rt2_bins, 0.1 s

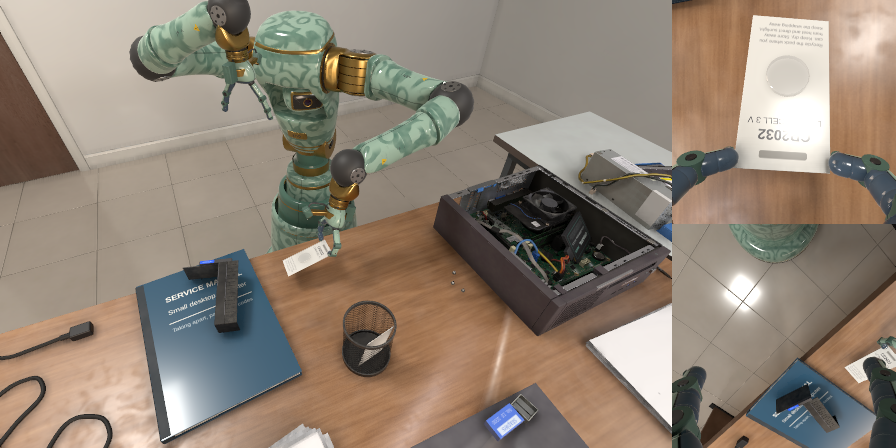R 356 32 261, 0 0 -100, 0 100 0, 83, tips 0 -50 96, 0 49 97. L 468 233 57, 34 -16 -93, -75 -64 -17, 44, tips 0 28 85, 0 -27 85. Camera 924 422 589, -68 -25 -69, -34 94 0

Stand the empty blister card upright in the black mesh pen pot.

0 128 128 128 128 128 128 0 128 128 128 128 128 128 135 134 141 146 130 111 166 128 128 128 128 128 128
